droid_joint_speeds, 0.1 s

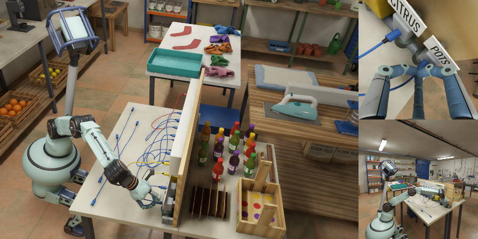R joints 46 40 45 47 68 15, 633 -396 81, 63 15 -76, 33 -94 8, 0, tips 0 -10 133, 4 2 130, -8 5 134. Torso joints 30. Base. Camera 793 -1214 1165, -9 79 -60, 98 17 8

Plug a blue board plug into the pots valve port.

[0.03, -0.06, 0.12, 0.03, -0.02, -0.07, 0.93, 0.000, 0.000, 0.000, 0.000, 0.000, 0.000, 0.000, 0.000, 0.000, 0.000, 0.000, 0.000, 0.00]
